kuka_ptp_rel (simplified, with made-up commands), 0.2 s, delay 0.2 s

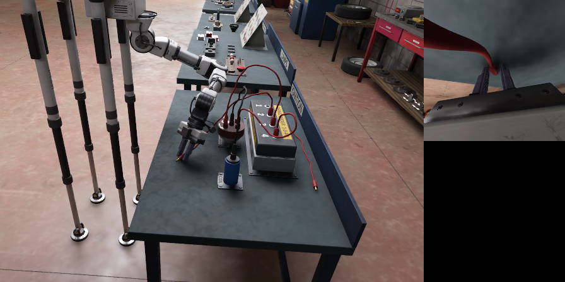R joints -11 68 95 111 -84 -69 -145, 466 -411 797, -33 -34 -88, 72 -69 0, 25. Torso joints 644. Base. Camera 567 -1422 1502, 1 85 -53, 100 3 6

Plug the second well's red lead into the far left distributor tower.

GRIP(0.0)
